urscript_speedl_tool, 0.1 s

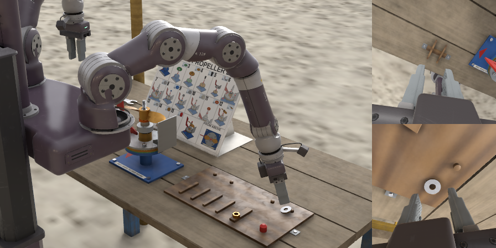R 275 890 1442, 29 96 -2, 1 1 100, 45. L -374 637 1933, 0 100 0, 87 0 -49, 30. Base. Camera 945, 0 42 91, 100 0 0

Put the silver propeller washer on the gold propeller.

speedl(in_tool([0.002, -0.010, 0.070, 0.00, 0.00, 0.00]), a=5) # right
rq_move(134) # right
speedl(in_tool([0.000, 0.000, 0.000, 0.00, 0.00, 0.00]), a=5) # left
rq_move(173) # left
set_base([0.000, 0.000, 0.00])
